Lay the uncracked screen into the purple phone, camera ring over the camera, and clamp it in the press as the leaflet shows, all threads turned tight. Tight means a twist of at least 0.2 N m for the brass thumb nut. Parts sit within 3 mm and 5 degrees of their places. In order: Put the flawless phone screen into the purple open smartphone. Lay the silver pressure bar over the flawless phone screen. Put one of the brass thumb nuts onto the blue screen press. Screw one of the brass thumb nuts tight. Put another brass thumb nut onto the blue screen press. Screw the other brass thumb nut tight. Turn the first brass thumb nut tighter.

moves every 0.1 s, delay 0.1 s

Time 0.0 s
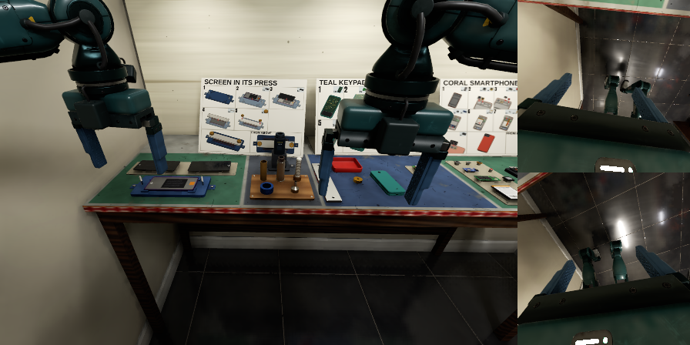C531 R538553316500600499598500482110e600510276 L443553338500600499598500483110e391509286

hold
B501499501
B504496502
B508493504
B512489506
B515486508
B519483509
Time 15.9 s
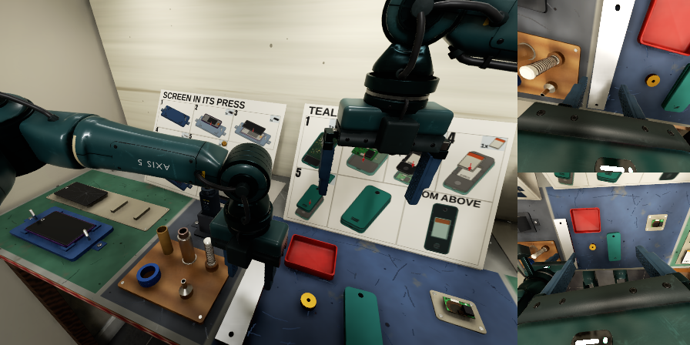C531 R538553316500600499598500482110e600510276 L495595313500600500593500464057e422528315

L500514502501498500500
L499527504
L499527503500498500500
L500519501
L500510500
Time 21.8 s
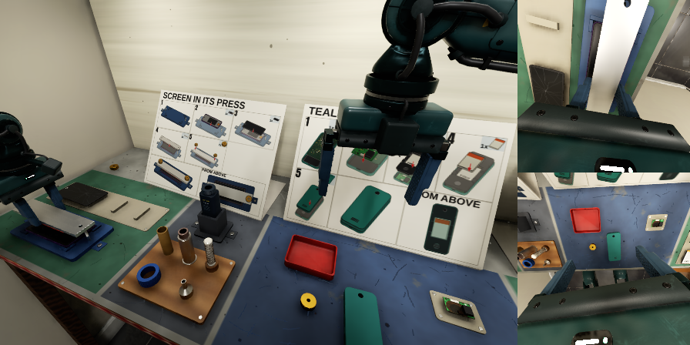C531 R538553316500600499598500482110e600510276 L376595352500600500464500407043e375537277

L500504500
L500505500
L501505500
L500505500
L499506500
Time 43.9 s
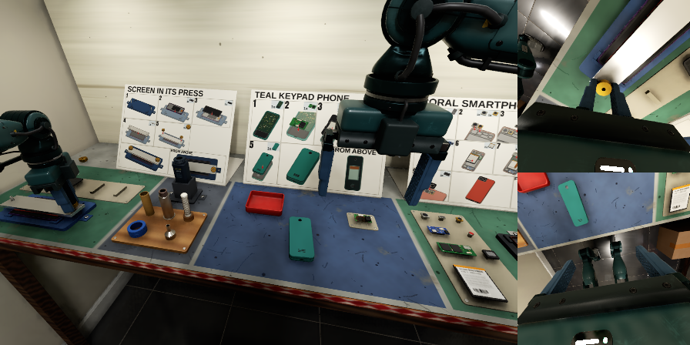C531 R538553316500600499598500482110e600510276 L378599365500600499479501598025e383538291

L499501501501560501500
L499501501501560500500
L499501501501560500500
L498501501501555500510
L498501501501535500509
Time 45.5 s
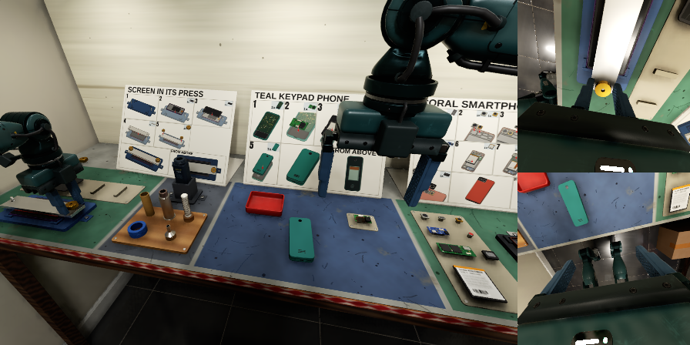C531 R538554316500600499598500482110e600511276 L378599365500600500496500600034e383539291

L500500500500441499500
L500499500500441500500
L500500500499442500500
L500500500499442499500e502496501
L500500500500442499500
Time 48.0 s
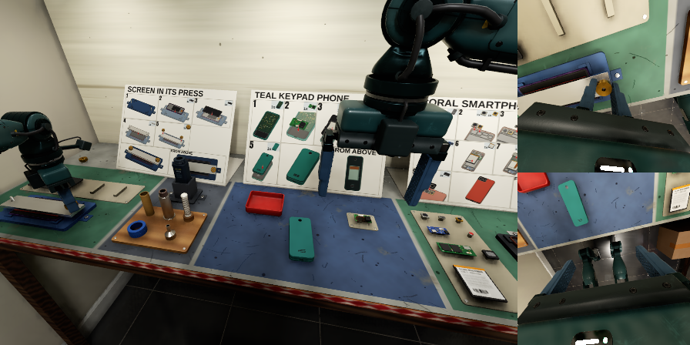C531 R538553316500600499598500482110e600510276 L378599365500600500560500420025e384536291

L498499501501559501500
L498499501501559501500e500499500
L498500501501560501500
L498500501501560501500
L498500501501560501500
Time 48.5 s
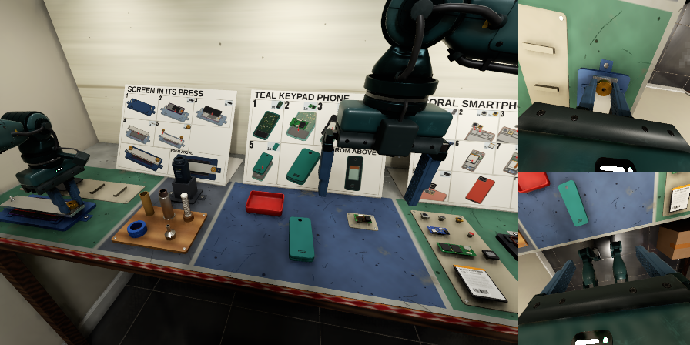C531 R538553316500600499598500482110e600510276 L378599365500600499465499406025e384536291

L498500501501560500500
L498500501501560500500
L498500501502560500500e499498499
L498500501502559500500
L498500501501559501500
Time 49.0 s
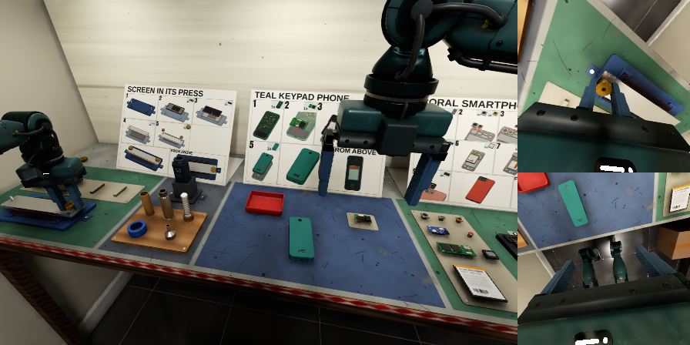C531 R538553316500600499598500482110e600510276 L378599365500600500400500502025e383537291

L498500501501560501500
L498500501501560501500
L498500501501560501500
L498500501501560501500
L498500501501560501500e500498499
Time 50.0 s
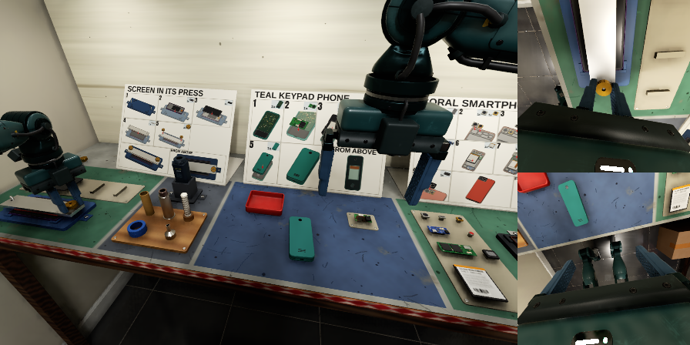C531 R538553316500600499598500482110e600510276 L378599365500600499555500584025e383538291

L498500501501535500508
L500500500501513500500
L500500500
L500500500500496500500
L500500500499475500500
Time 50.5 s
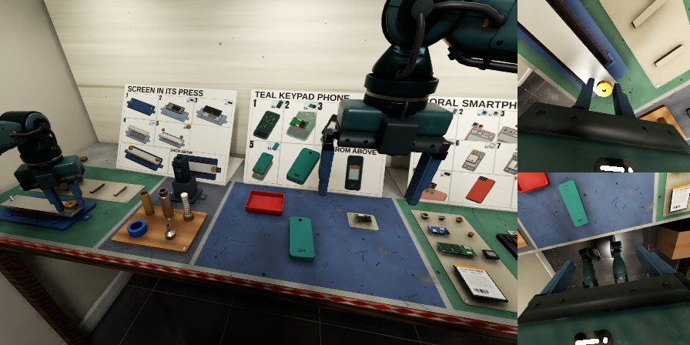C531 R538553316500600499598500482110e600510276 L378599365500600500589499545033e383539291

L500500500499453500500e502495501
L500500500500443500500
L500499501500442500500
L500500500500442499500
L500500500500442499500
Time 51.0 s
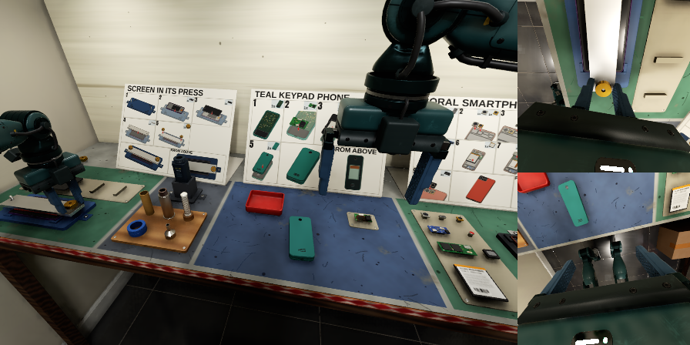C531 R538553316500600499598500482110e600510276 L378599365500600500529500596033e383538291

L500500500500441500500
L500500500500441500500
L500500500500442499500e500497500
L500500500500442499500
L500500500500441500500
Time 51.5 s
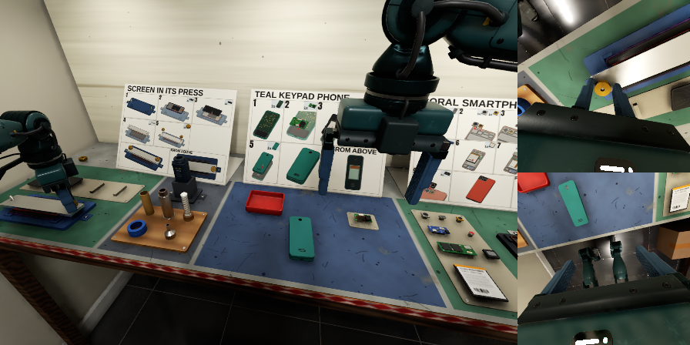C531 R538553316500600499598500482110e600510276 L378599365500600500427500568033e383538291

L500500500500441500500
L500500500500442499500
L500500500500442499500e501496502
L500500500499441499500
L500499500500441500500
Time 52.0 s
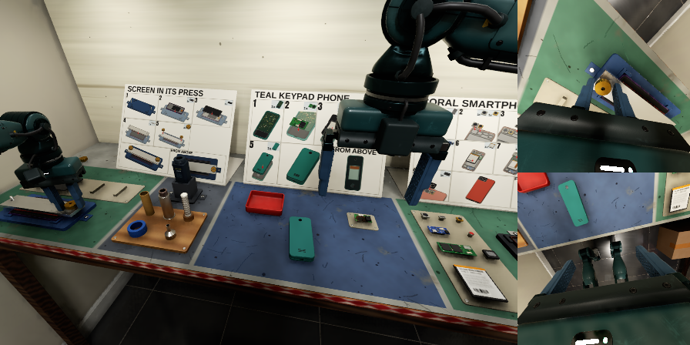C531 R538553316500600499598500482110e600510276 L378599365500600500411500453033e384537291

L500500500500442500500
L500500500500442499500
L500500500500441499500
L500500500500441499500
L500500500500442499500e501495501
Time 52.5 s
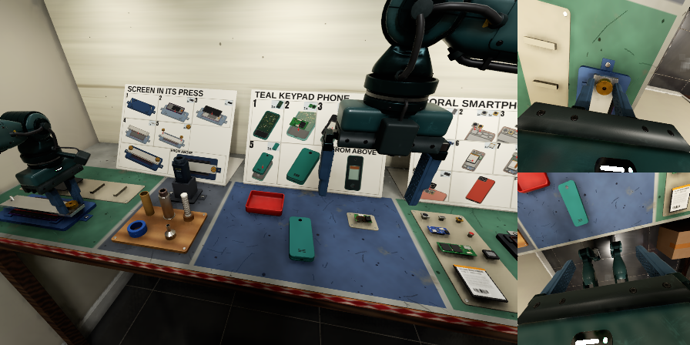C531 R538553316500600499598500482110e600510276 L378599365500600500492500400033e383537291

L500500500499442499500
L500499500499441500500
L500500500499445500481
L500500500500466500500
hold
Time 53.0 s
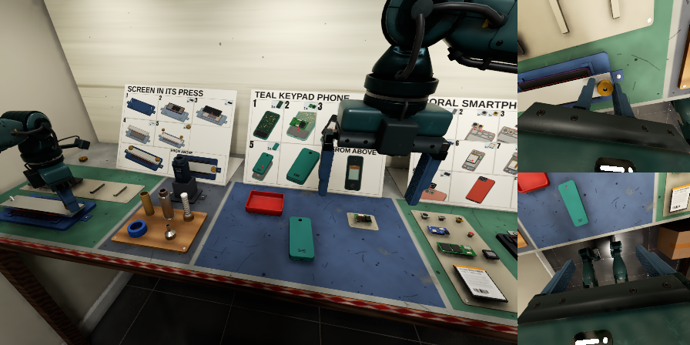C531 R538553316500600499598500482110e600510276 L378599365500600499588500453026e384535291

hold
hold
hold
L498501500500525500500
L498501500501550500500
L498501500501558501500
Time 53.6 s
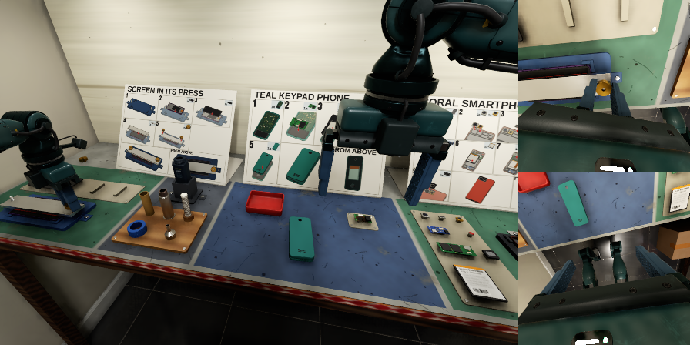C531 R538553316500600499598500482110e600510276 L378599365500600500576500435025e384536291

L498501501500559501500
L497501501500560501500e502498501
L497501501501560501500
L497501501501559501500
L497501501501559501500
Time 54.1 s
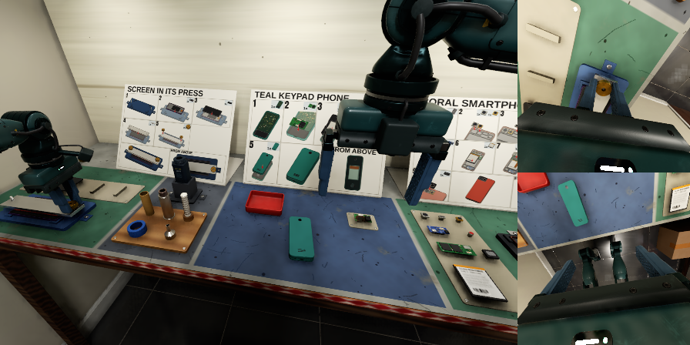C531 R538553316500600499598500482110e600510276 L378599365501600499486499401025e384536291

L497501501502560501500
L497501502502560501500
L498501502502559501500
L498501502501559501500
L498501502501560501500e500499500
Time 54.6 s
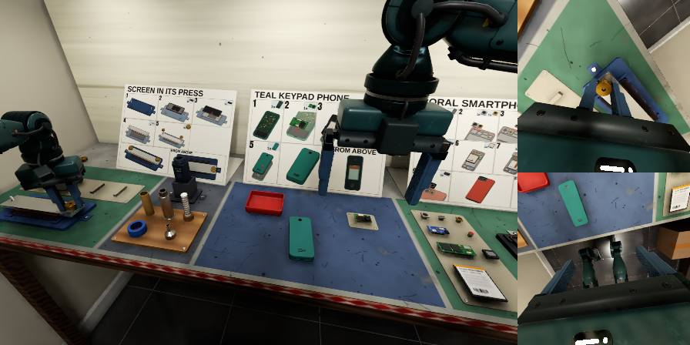C531 R538553316500600499598500482110e600510276 L378599365500600499402500480025e383538291

L498501502501560500500
L498501502501560500500
L498501502501559501500
L498501502501559501500
L499501502501560500500
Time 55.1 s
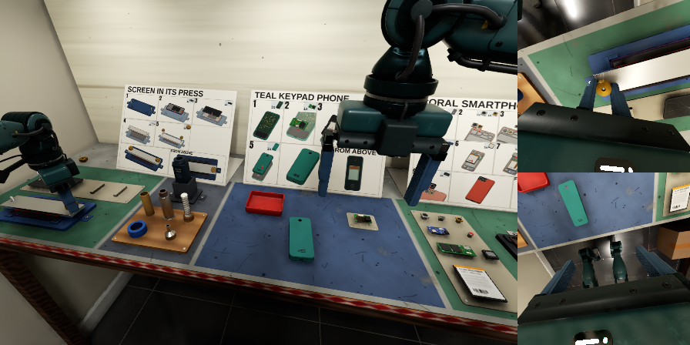C531 R538553316500600499598500482110e600511276 L378599365500600499431501572025e383538291

L499501501502560500500e499497500
L499501501502560500500
L499501501501560501500
L499501501501559501500
L499501501501558501500
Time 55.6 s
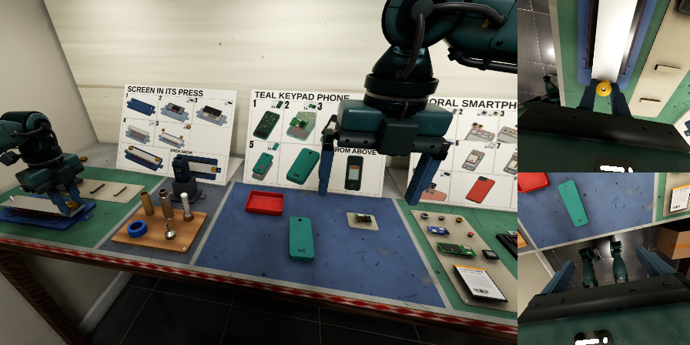C531 R538553316500600499598500482110e600510276 L378599365500600499536501593025e383538291

L499501501501554501510
L499501501501534500509
L500501500501512500500
L500500500
L500499500500496500500
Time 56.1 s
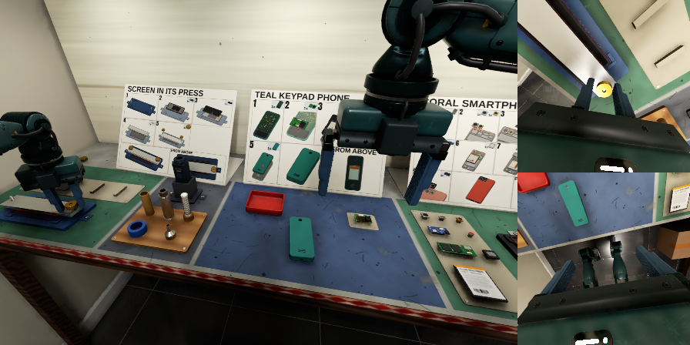C531 R538553316500600499598500482110e600510276 L378599365500600500590500544034e383539291

L500500500500476500500
L500500500500454500500
L500500500500445499500e501496502
L500500500500443499500
L500499500500443499500
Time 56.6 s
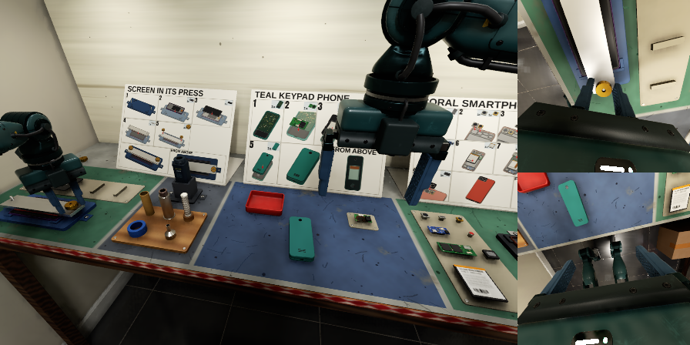C531 R538553316500600499598500482110e600510276 L378599365500600500542500591034e383538291

L500500500500444499500
L500500500500444499500
L500500500499443500500
L500500500499443500500
L500500500500443499500e500496500
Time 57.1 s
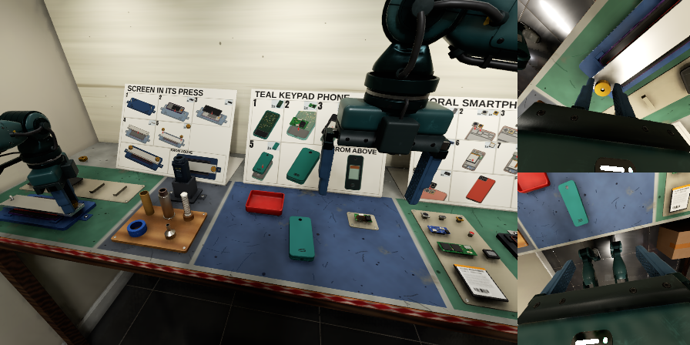C531 R538553316500600499598500482110e600510276 L378599365500600500439500579034e384538291

L500500500500444499500
L500500500500444500500
L500501500500443500500
L500500500500443500500
L500500500500443499500
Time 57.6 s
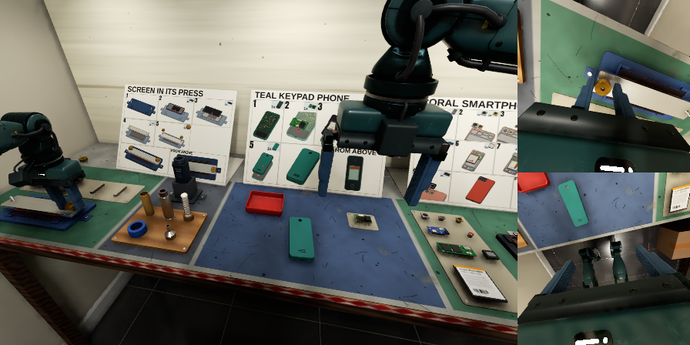C531 R538553316500600499598500482110e600510276 L378599365500600500401500483034e383538291

L500500500500443499500
L500500500500444500500e501495501
L500500500499444500500
L500499500500443499500
L499500500500443499500
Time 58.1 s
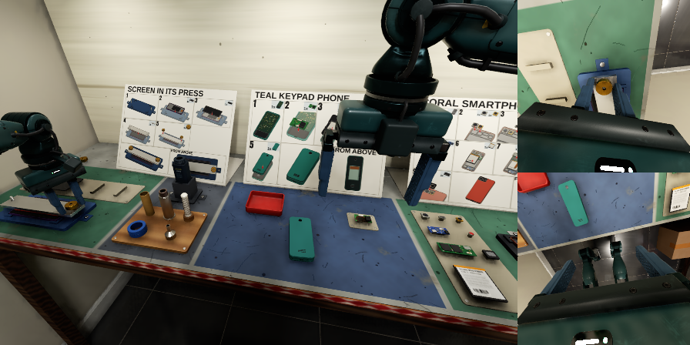C531 R538553316500600499598500482110e600510276 L378599365500600500458500409034e384536291

L500500500500444499500
L501500500499448500481
L500500500500467500500
hold
hold
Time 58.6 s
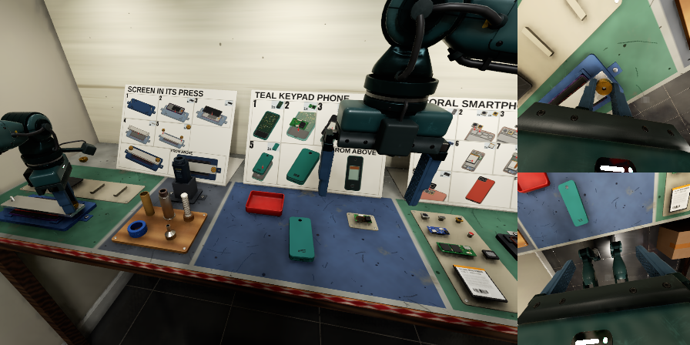C531 R538553316500600499598500482110e600510276 L378599365500600500548500412026e383537291

L500500502500504500500
L500500502500524500500
L500500502501546500500
L500500502501556500500e501497500
L500500501501558500500
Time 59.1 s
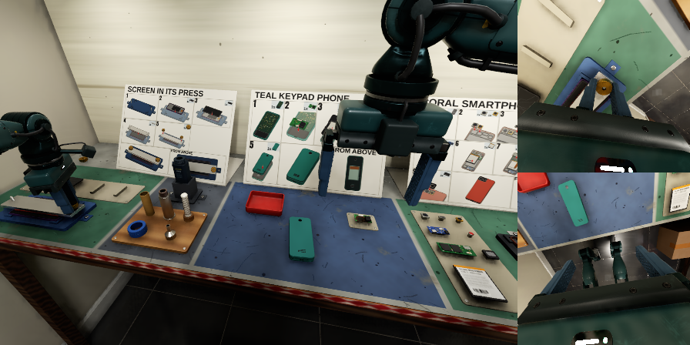C531 R538553316500600499598500482110e600510276 L378599365500600499517499401025e384537291

L500500501501557501500
L500500501501557501500
L500500500501557500500
L500500500501556500500
L499500500501556500500
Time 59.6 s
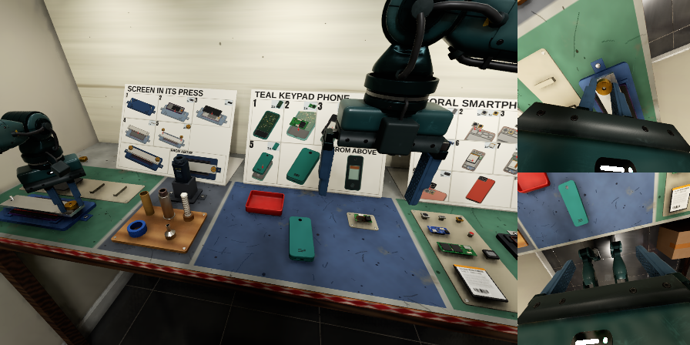C531 R538553316500600499598500482110e600510276 L378599365500600500414500449025e384537291

L499500500500557500500
L499500499500557501500e499500499
L498500499501557501500
L498500499500556501500
L498500500500556501500
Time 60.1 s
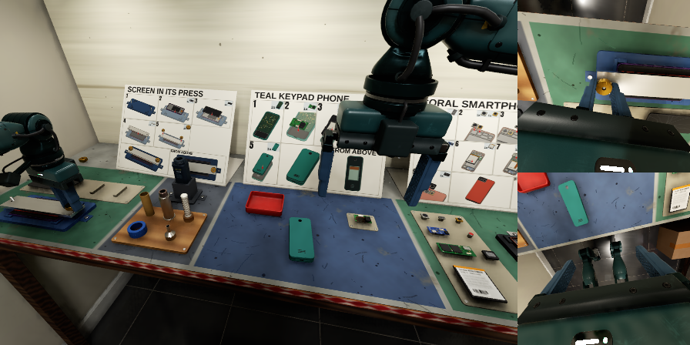C531 R538554316500600499598500482110e600511276 L379600365501600500415500553025e383539291

L497500500501557501500e500498500
L497500500501557501500
L497500500501556501500
L496500501501556502500
L496500501501556502500
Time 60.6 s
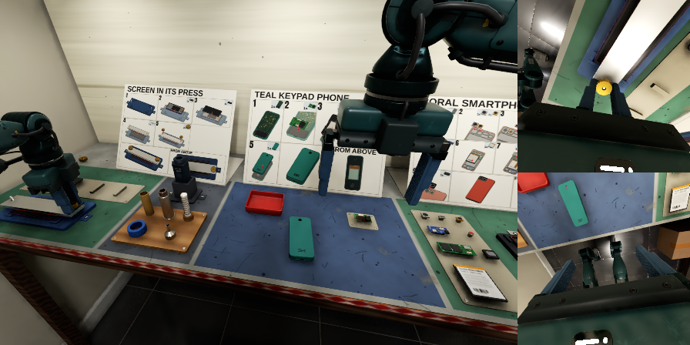C531 R538553316500600499598500482110e600510276 L379599365501600499496501600025e383538291

L496500501502557501500
L497500502502557501500
L497500502501552501500e501497500
L497500502501532501500
L497500502501511500500
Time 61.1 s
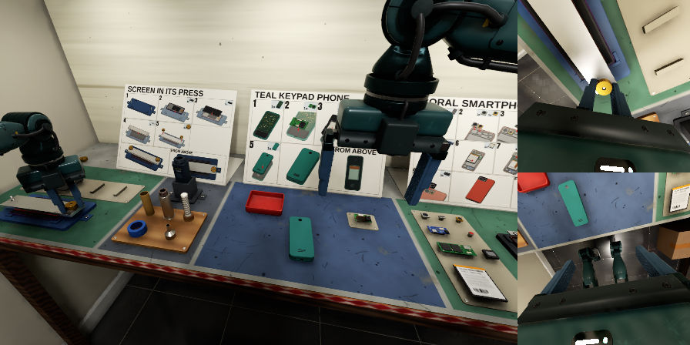C531 R538553316500600499598500482110e600510276 L379599365500600499585500553025e383538291

hold
hold
L500501500500500500500
hold
hold
hold
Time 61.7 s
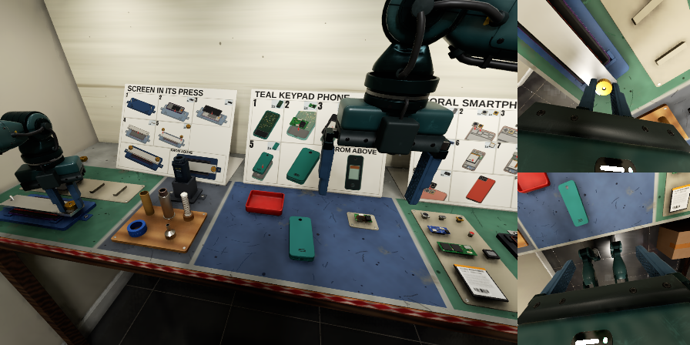C531 R538553316500600499598500482110e600510276 L379599364500600499590500543025e383538291

L500501500500500500516
hold
hold
hold
L500498500500499500500
L500487502501497500500
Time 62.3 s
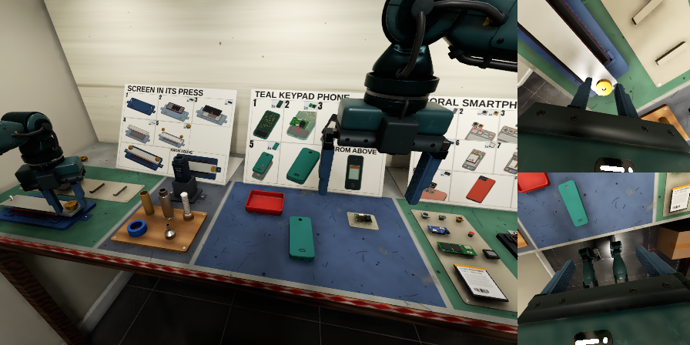C531 R538553316500600499598500482110e600510276 L379599364500600499590500543041e383538291

L502474503501493500500
L506474502501478500500
L509483502500459500500
L511489502499450500500
L514491502499448500500
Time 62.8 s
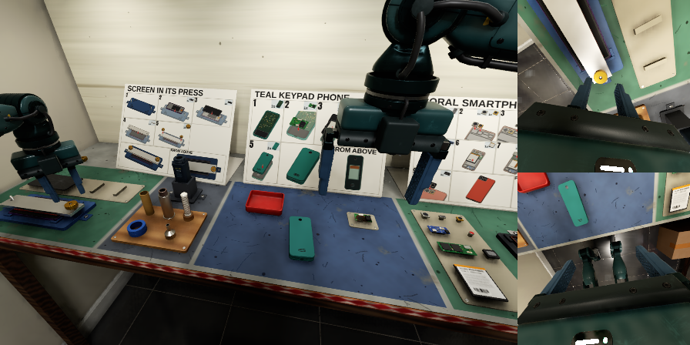C531 R538553316500600499598500482110e600510276 L381589366500600500562500578041e384535291

L515492502500448499500e503492502
L514493502500447499500e503493502
L513492502500447500500e503495502
L513492502500449500500
L508493502500466499500
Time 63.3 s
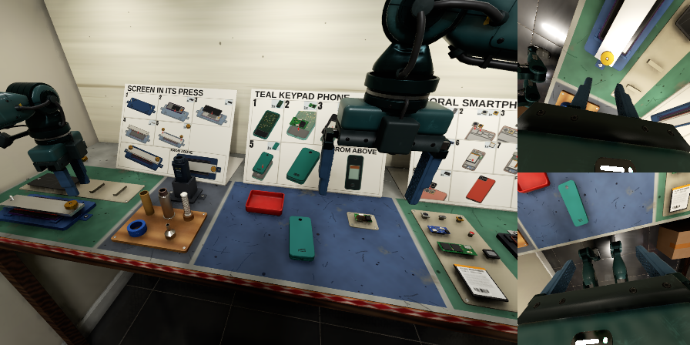C531 R538553316500600499598500482110e600510276 L388585367500600500477500597041e385532292

L503497501500487499500
L500500500500497500500
hold
hold
hold
B501502500
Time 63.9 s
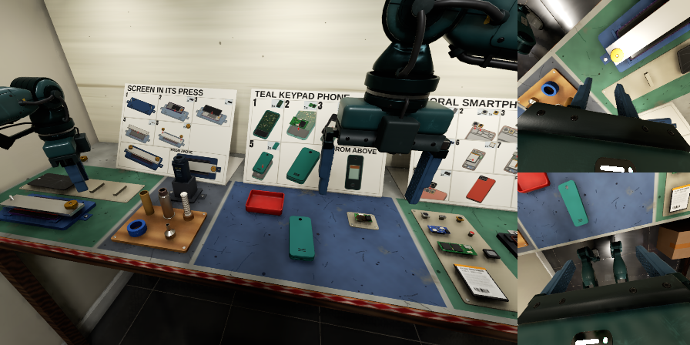C531 R538553316500600499598500482110e600510276 L391583367500600500448500585041e386531293

B504505500
L500501500 B508509500
B511514500
B514518500
B517522500
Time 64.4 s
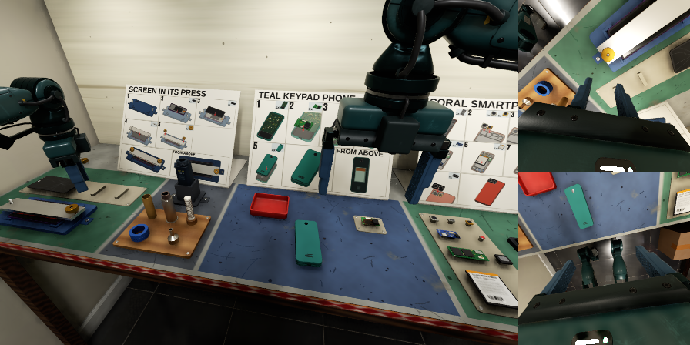C531 R538553316500600499598500482110e600510276 L391583367500600500448500586041e386531293

B520525500
B522528500
B524531500
B525533500
B527535500
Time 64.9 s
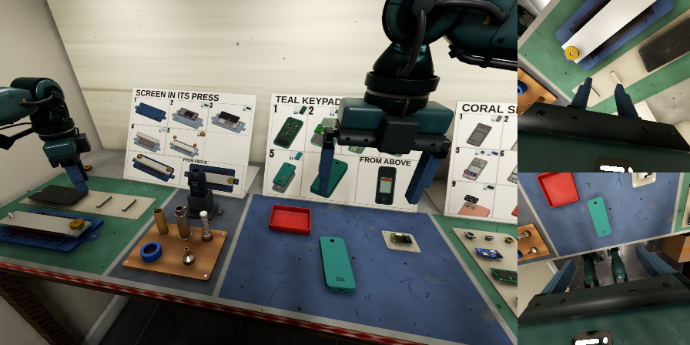C531 R538553316500600499598500482110e600510276 L391583367500600500448500586041e386531293

B528536500
B529536500
B529537500
B529537500
B528536500
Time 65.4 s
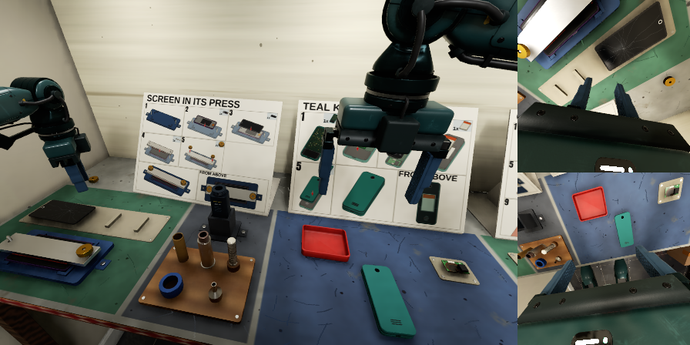C531 R538553316500600499598500482110e602510274 L391583367500600500448500586041e388531291

B527535500
B526533500
B524531500
B522528500
B519525500
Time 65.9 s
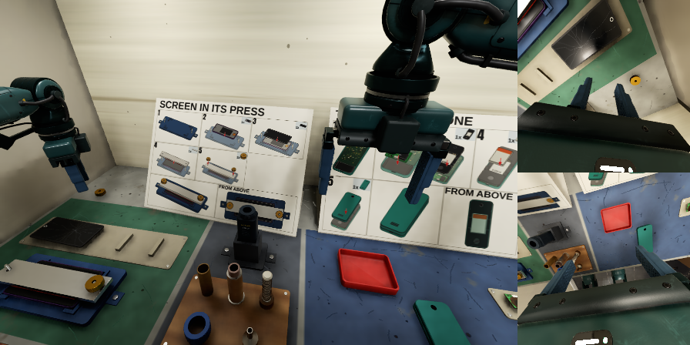C531 R538553316500600499598500482110e600510275 L391583367500600500448500586041e386531293

B517522500
B514518500
B511514500
B508510500
B505506500
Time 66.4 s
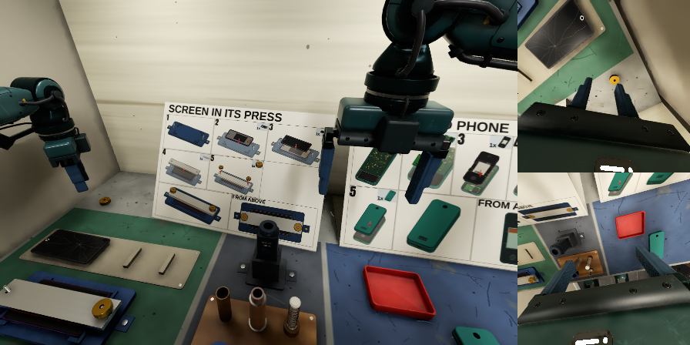C531 R538553316500600499598500482110e601510275 L391583367500600500448500586041e387531292

hold
hold
L501507500500481500500
L501516502500462500500
L501519502500456500500
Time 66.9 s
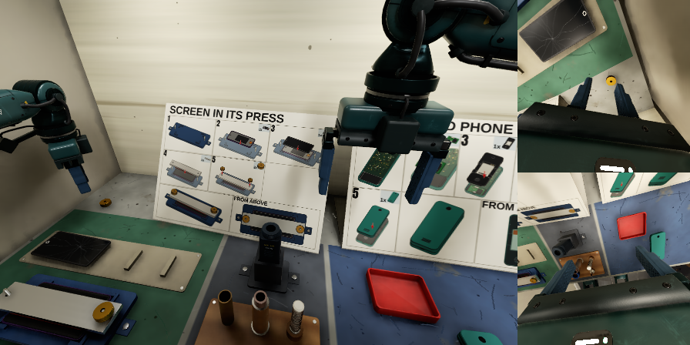C531 R538553316500600499598500482110e600510276 L391587367500600500426500568041e386532293

L502518502500456499500
L501518502500456499500
L501517501500458500500
L501510501500474500500
hold
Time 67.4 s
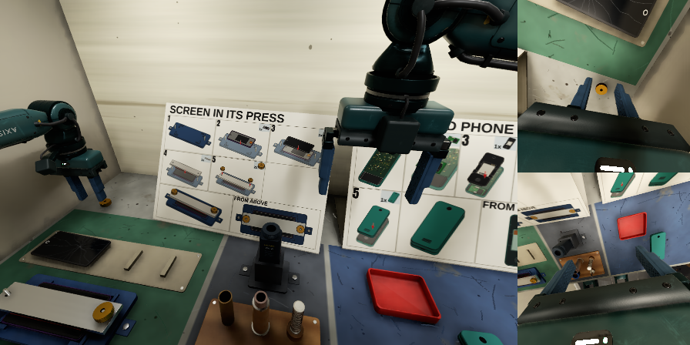C531 R538553316500600499598500482110e600510276 L392595368500600500400500501041e386535294

L500500500500499500500
hold
hold
L500504511e510498510
L500509520
L501516519
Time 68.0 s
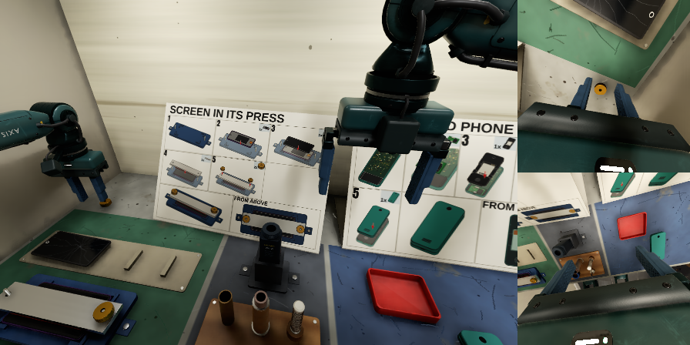C531 R538553316500600499598500482110e600510276 L391596370500600500400500500041e388535296

L500522512
L500519506501500500500
L500513502
L500507500
hold
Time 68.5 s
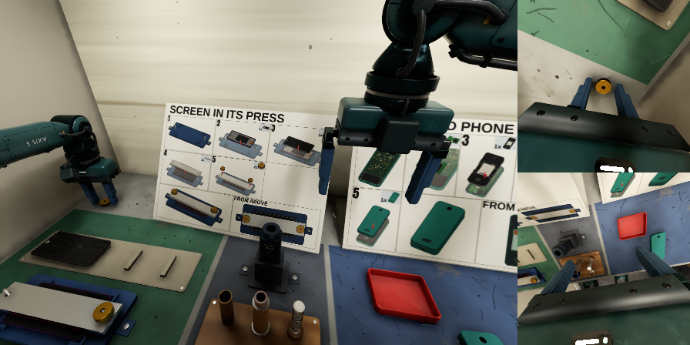C531 R538553316500600499598500482110e600510276 L391605376500600500400500500041e394539302

hold
L500499500500500500474
hold
hold
hold
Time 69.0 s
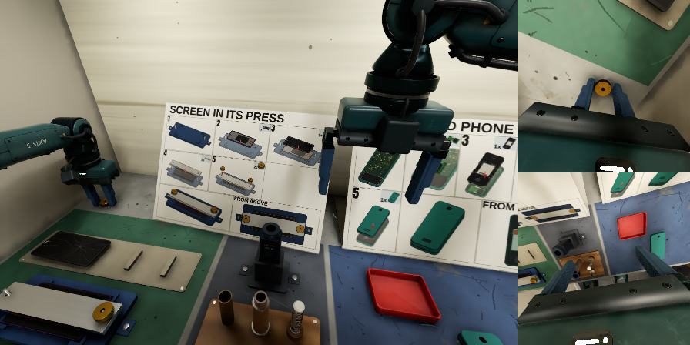C531 R538553316500600499598500482110e600510276 L391605376500600500400500500029e394539302

hold
hold
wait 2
L502485498500497500500
L503470496500491500500
L504470493500473500500
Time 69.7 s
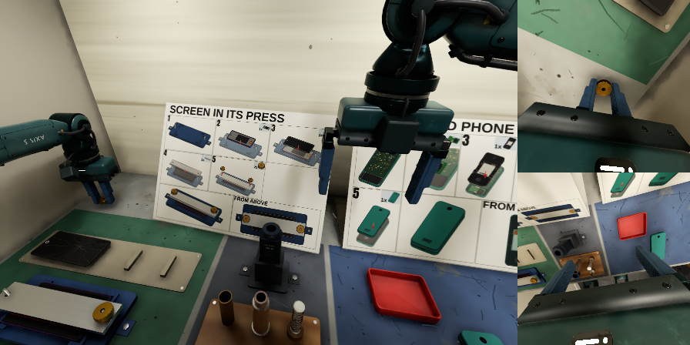C531 R538553316500600499598500482110e600510276 L392599375500600501400500494025e392536300

L506479491499455499500
L508483490499448499500
L508484488500447499500e492488490
L509484487500446500500
L509484488499446499500
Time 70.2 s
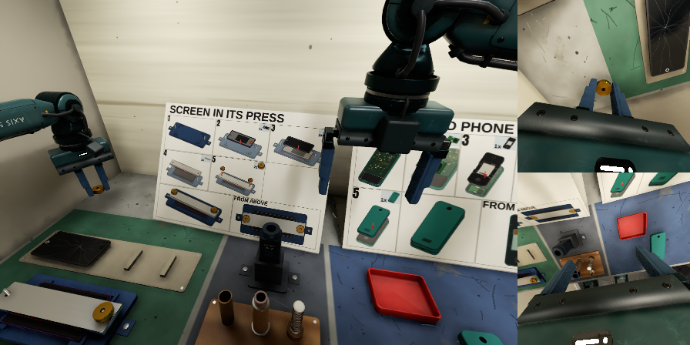C531 R538553316500600499598500482110e600510276 L396590370500600501438501421025e389531296

L508485489499446499500
L508485490500450499500
L505490493500469500500
L501497498499489500500
hold
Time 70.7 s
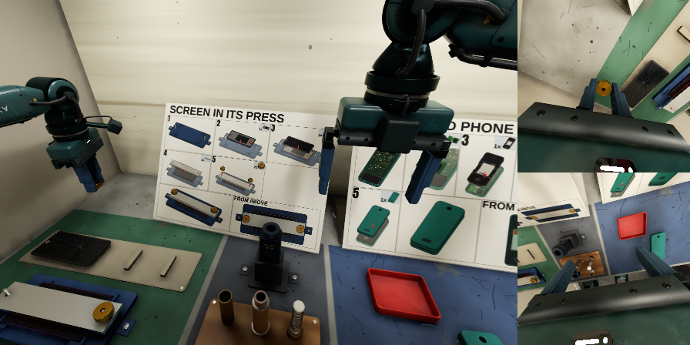C531 R538553316500600499598500482110e600510276 L400583365500600501512501401025e386528291

L500500500
hold
B492496506
B479489517
B466482528
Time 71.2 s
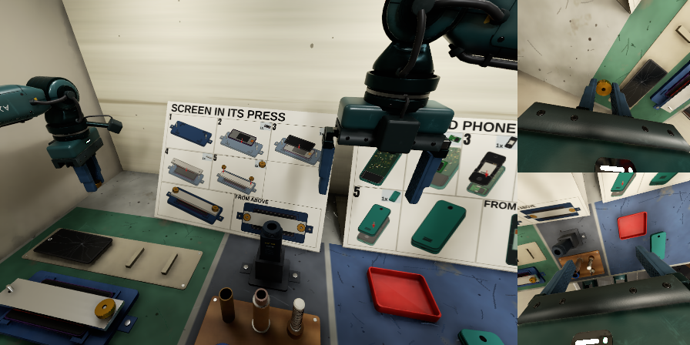C532 R538553316500600499598500482110e600510275 L400583365500600499513499401025e386528291

B457477535
B454474539
B456475537
B462479532
B473486523
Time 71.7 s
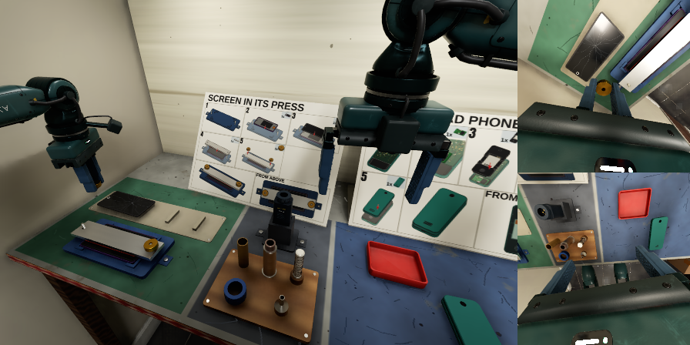C531 R538552316500600499598500482110e600510277 L400583365500600500513500401025e386528296

B487493511
hold
hold
hold
hold
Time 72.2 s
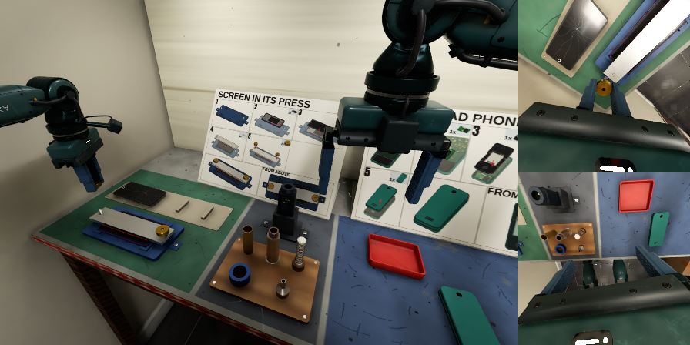C531 R538553316500600499598500482110e600510275 L400583365500600500513500401025e386528291

hold
hold
L502508496500482500500
L505517491500464500500
L505521489500459499500
L505519490500462499500
